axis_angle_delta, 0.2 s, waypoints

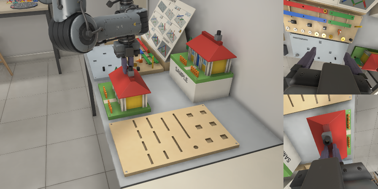R 209 -72 141, 0 0 -100, -100 0 0, 15. L 300 280 196, 0 0 -100, 0 -100 0, 94. Base. Camera 2 -941 611, 24 80 -55, 95 -30 -1

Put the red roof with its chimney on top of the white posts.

right position: 0.0 0.0 0.0; gripper: 2.7
left position: 0.0 0.0 0.0
